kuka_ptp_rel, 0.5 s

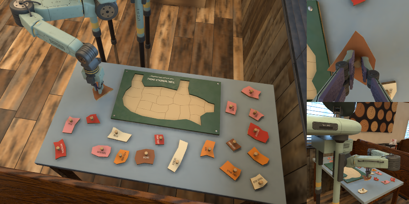R joints 64 99 -89 134 -83 84 -107, 569 18 84, 0 0 -100, -5 -100 0, 12. Torso joints 606. Base. Camera 1187 388 1069, -51 -8 -86, -16 99 0

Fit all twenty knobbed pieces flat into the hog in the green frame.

PTP_REL {A1 -20.20, A2 -0.20, A3 -0.85, A4 -6.83, A5 -0.16, A6 0.33, A7 -5.75}
GRIP(7.4)
